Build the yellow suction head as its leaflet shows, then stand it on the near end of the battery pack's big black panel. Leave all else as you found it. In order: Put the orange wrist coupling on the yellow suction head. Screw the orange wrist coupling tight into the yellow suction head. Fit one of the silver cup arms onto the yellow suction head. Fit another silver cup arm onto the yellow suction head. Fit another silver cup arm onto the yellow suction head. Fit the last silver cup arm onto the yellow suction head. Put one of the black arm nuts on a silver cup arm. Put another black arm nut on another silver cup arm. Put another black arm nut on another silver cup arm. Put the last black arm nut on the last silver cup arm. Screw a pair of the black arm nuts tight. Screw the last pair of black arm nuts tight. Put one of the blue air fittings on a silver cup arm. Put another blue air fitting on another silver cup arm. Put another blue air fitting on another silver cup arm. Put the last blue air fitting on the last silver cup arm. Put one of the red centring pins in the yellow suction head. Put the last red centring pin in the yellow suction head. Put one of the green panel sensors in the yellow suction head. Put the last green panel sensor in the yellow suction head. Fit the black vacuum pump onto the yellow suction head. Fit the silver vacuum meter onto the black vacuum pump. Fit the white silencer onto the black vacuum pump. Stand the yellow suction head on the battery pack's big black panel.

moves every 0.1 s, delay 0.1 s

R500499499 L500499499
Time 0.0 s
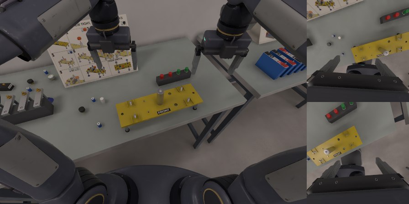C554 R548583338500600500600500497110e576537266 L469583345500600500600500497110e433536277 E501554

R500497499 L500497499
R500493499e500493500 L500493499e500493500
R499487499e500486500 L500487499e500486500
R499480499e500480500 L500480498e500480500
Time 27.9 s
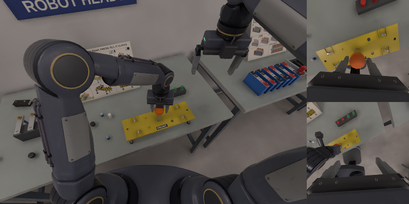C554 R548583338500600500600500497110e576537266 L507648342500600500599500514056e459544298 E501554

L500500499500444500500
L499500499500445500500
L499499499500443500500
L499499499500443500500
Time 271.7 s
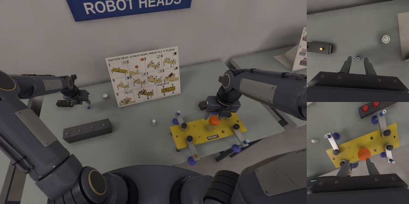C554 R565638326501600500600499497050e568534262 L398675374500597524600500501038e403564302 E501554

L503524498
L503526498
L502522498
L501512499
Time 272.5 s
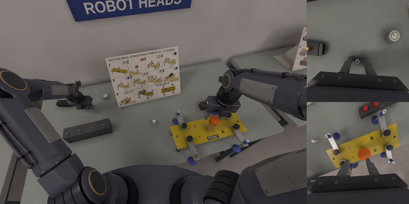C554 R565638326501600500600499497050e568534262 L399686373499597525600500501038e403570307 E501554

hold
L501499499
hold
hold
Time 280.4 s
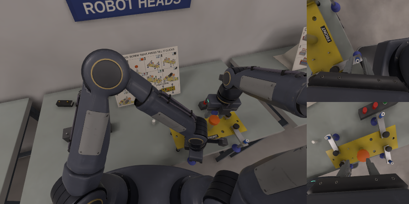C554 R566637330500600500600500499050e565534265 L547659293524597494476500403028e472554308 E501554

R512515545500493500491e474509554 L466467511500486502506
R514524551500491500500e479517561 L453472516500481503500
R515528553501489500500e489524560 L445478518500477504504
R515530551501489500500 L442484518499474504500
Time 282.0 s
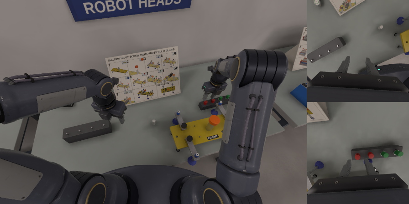C554 R579665373500600500597500526041e560559313 L454635325501600502598499479051e421537263 E501554

L455502514498485501500
L468506510498490501500
L481509505499494501500
R500499499 L491507502500497501500
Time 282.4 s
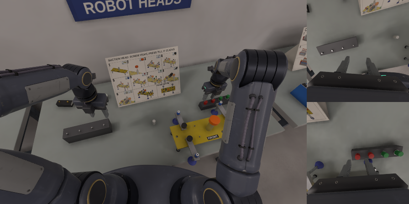C554 R579665373500600500597500526041e560559313 L441637329500600500600500495051e421537264 E501554

hold
hold
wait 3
L501499499
L502499499
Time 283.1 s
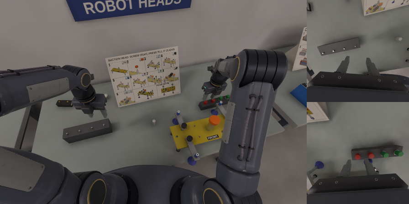C554 R579665373500600500597500526041e560559313 L439638329500600500600500497051e421537266 E501554

hold
L500500499
hold
R500501499
R500512500500499500500
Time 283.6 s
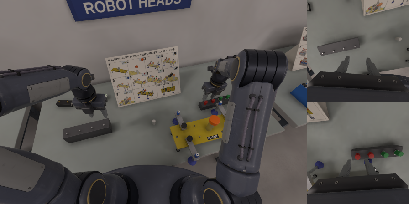C554 R579665373500600500597500526041e560559313 L440638330500600500600500497051e421537266 E501554

R500523500
R500526500
R500522500
R500512499
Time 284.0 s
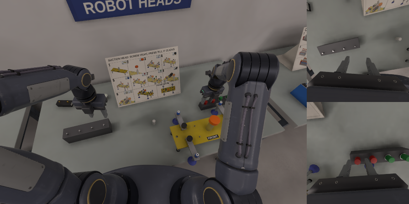C554 R579675373500600500596500527041e561564317 L439638330500600500600500497051e421537266 E501554

hold
hold
R500499499500500500460
hold
hold
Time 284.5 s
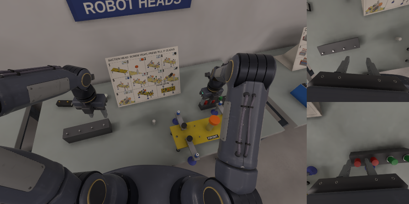C554 R579676373500600500596500527041e561565318 L440638329500600500600500497051e421537266 E501554

hold
hold
hold
hold
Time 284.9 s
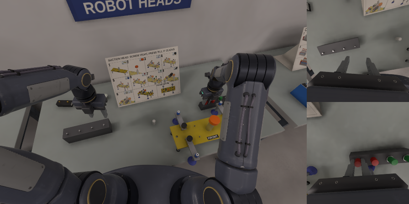C554 R579676373500600500596500527019e561565318 L440638330500600500600500497051e421537266 E501554

hold
R500487499
R499472499
R496456496e493477481
R492449489
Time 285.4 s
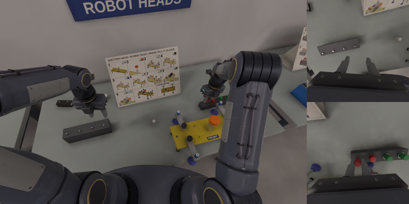C554 R578666372500600500596500527019e560559313 L439638329500600500600500497051e421537266 E501554

R479453476
R468463463
R462473456
R459479453
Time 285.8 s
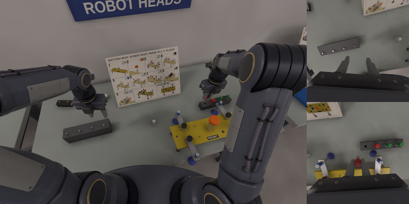C554 R567649360500600500596500527019e556545296 L440638330500600500600500497051e421537266 E501554

R458483451
R457485451
R458488451
R457492450e498487461
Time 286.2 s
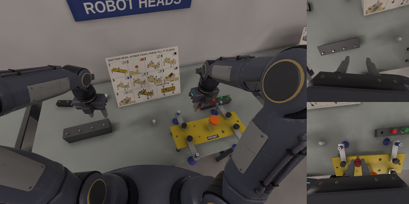C554 R549643340500600500596500527019e554536278 L440638330500600500600500497051e421537266 E501554

R457500450
R459509453
R469522463
R479531475
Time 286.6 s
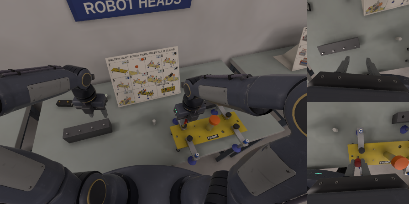C554 R532647321500600500596500527019e551533269 L440638330500600500600500497051e421538267 E501554

R489531486
R496523495
R500512499
R501504499
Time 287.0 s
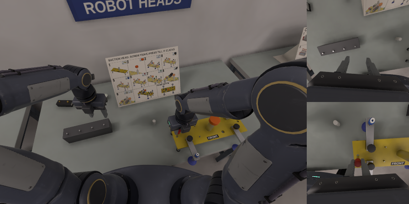C554 R529657318500600500596500527019e545535275 L440638330500600500600500497051e421537266 E501554

hold
hold
hold
R501501499
R501502498
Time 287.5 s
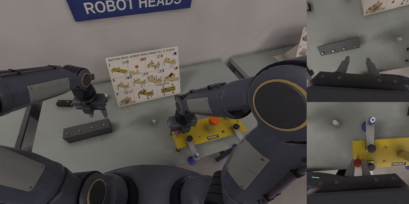C554 R529657318500600500596500527019e545535275 L440638330500600500600500497051e421537266 E501554

R501504498
R500505499
R500505499
R501505499
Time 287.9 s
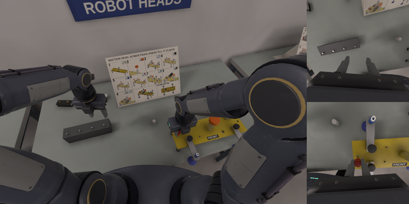C554 R529659318500600500596500527019e544536277 L440638330500600500600500497051e421537266 E501554

R501505499
R500506499
R500506499
R501505499
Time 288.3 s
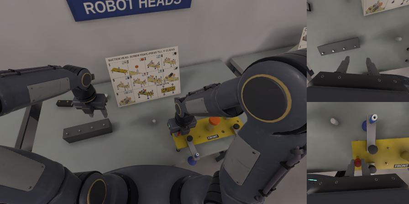C554 R529662317500600500596500527019e542537279 L440638330500600500600500497051e421537266 E501554

R501505499
R501505499
R501506499
R501507499
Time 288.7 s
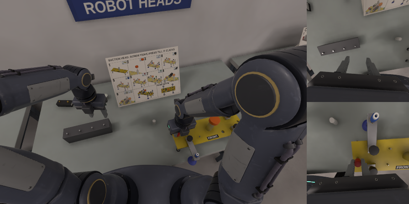C554 R529664318500600500596500527019e542537281 L440638330500600500600500497051e421537266 E501554

R501506499
R501506499
R501508499
R501509499
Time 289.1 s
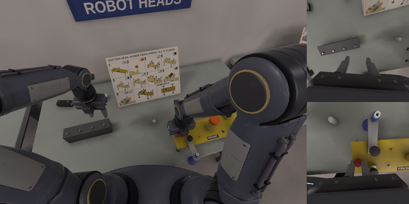C554 R529666318500600500596500527019e541538283 L440638330500600500600500497051e421538267 E501554

R501509499
R501508499
R501508499
R501508499
